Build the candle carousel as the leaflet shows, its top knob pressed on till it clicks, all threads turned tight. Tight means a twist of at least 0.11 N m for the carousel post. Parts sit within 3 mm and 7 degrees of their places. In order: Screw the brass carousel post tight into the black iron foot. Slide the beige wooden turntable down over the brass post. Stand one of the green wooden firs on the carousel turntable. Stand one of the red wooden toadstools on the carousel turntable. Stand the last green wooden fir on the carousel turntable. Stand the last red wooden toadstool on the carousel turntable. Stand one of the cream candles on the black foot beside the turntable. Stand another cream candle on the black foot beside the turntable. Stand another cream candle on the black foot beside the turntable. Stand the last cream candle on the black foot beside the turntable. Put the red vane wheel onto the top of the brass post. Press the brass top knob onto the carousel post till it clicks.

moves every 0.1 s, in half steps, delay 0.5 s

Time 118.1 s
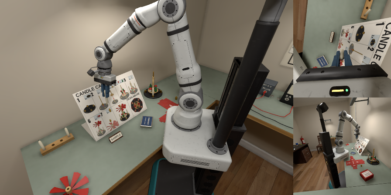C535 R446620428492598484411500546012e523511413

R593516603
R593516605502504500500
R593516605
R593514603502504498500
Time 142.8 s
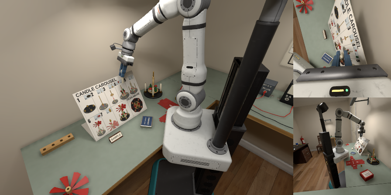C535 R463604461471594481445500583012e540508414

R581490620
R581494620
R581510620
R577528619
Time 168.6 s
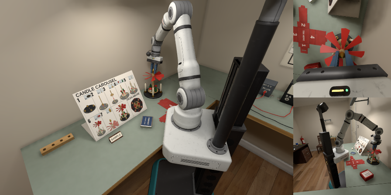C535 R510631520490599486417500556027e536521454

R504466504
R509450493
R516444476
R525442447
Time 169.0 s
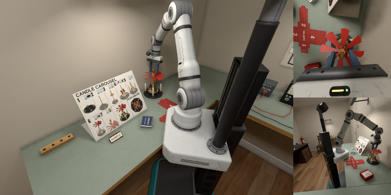C535 R510631520491599486417500556044e536521454

R534446422
R539460408
R539476408
R529490429
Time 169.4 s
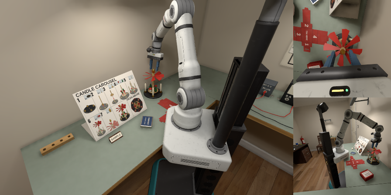C535 R512622518490599486417500556044e538518449

R519498454498498498500
R510500479
hold
hold
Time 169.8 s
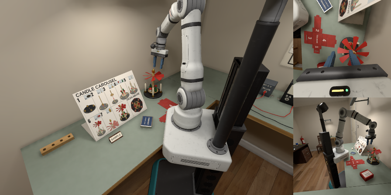C535 R519613501490599487417499556044e543511431

R500500500
hold
hold
hold
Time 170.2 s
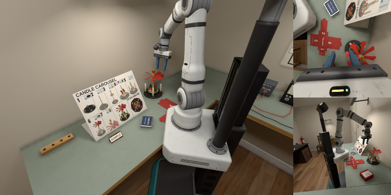C535 R521613495491599486417501555044e545509425

hold
hold
hold
hold
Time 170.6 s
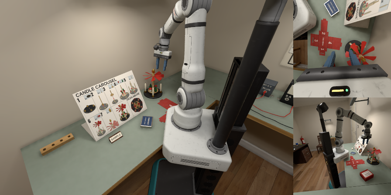C535 R521613495491599485417501555044e545509425

hold
hold
hold
hold
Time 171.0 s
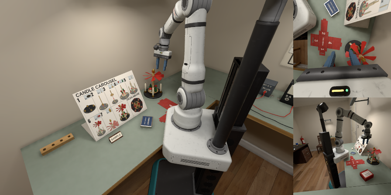C535 R521613495491599485417501555044e545509425

done
